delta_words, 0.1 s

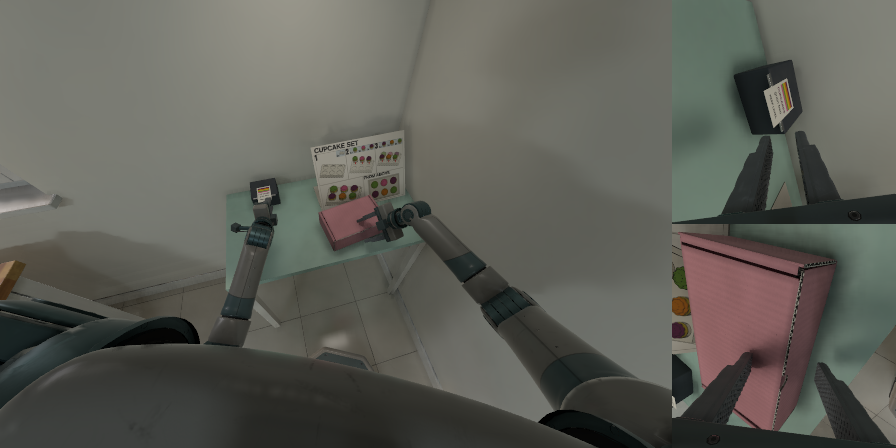R 114 752 503, -51 81 30, 35 51 -78, 75. L -275 702 599, -13 41 90, -3 -91 41, 28. Base. Head 11 54. Camera 825, 0 82 58, 100 0 0

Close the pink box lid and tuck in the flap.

R down 1 tipaway 0 close 1 L left 28 down 7 away 10 tipaway 2 ccw 8 tipright 1 B500500500 E499500
